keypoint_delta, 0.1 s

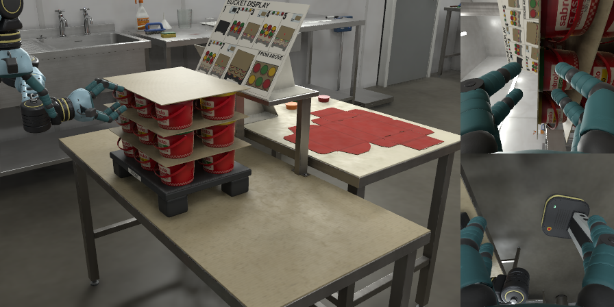R -436 286 948, -1 100 0, -88 0 -48, 112, tips 18 -66 131, 19 66 132, -19 66 131, -19 -66 131. L -310 343 1283, 77 -4 63, 3 100 2, 38, tips 19 28 131, 19 -26 131, -19 -26 131, -19 26 132. Base. Camera 675, 0 37 93, 100 1 0

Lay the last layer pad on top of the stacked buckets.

R500500500500500500500500500t501501501i500500500m500499500r500500500 L475501508485567517485440516t500534500i500464500m500464500r500536499 B500500500
